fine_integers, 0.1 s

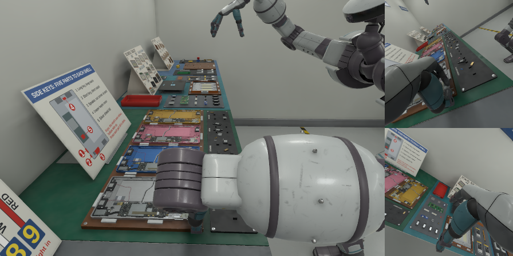R 648 -418 360, 0 0 -100, 100 0 0, 119, tips 21 -14 152, 30 130 154, 6 130 155. L 731 524 15, -1 -11 -99, -13 99 -11, 1, tips 24 -42 133, 27 -72 135, 9 -55 93. Base. Camera 693 969 444, 9 -91 -41, -100 -10 -1
64848,-41824,35980,-22216,-22211,13,11900,2129,-1357,15191,2994,12958,15360,573,13025,15452,73121,52356,1492,2056,-31126,1758,138,2405,-4164,13322,2701,-7206,13537,863,-5477,9291,0,0,0

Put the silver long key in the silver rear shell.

64846,-41836,35980,-22213,-22209,15,11900,2125,-1353,15192,2996,12954,15362,572,13023,15453,72798,52477,1314,359,-31069,1519,15,2409,-4425,13221,2701,-7096,13433,862,-5484,9143,-2,-2,0
